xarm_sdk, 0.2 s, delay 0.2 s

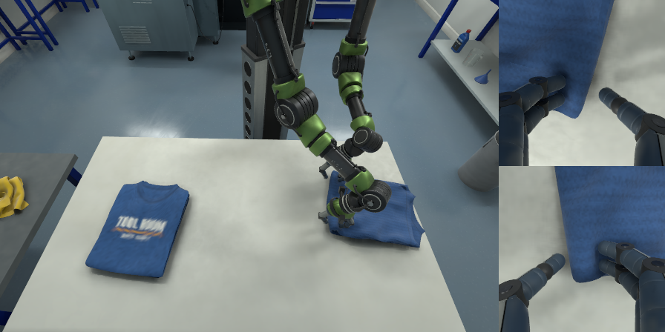R 551 -137 839, 3 9 -100, 63 77 9, 37, tips 0 -28 146, 12 26 147, -12 26 147. L 395 -4 838, 8 5 -100, -62 -78 -9, 37, tips 0 28 146, 12 -26 146, -12 -27 147. Base. Camera 695 -581 1677, -50 29 -81, 50 87 0
right.set_servo_cartesian([550.6, -137.2, 839.5, 174.9, -2.0, 141.1])
right.set_gripper_position(250)
right.move_thumb(0.0, -28.0, 145.7)
right.move_index(11.5, 26.3, 146.7)
right.move_middle(-11.5, 26.3, 146.6)
left.set_servo_cartesian([395.1, -4.4, 837.6, -174.7, -1.8, -39.0])
left.set_gripper_position(253)
left.move_thumb(0.0, 28.1, 145.6)
left.move_index(11.5, -26.2, 146.2)
left.move_middle(-11.5, -26.7, 146.8)
base.move(0.0, 0.0, 0.0)

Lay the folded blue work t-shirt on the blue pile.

right.set_servo_cartesian([551.0, -136.9, 819.9, 174.8, -1.9, 141.1])
right.set_gripper_position(252)
right.move_thumb(0.0, -28.2, 145.3)
right.move_index(11.5, 26.1, 146.7)
right.move_middle(-11.5, 26.1, 146.7)
left.set_servo_cartesian([395.3, -4.2, 818.8, -174.7, -1.8, -39.0])
left.set_gripper_position(254)
left.move_thumb(0.0, 27.7, 145.6)
left.move_index(11.5, -26.0, 146.3)
left.move_middle(-11.5, -27.2, 146.7)
base.move(0.1, 0.2, 0.0)
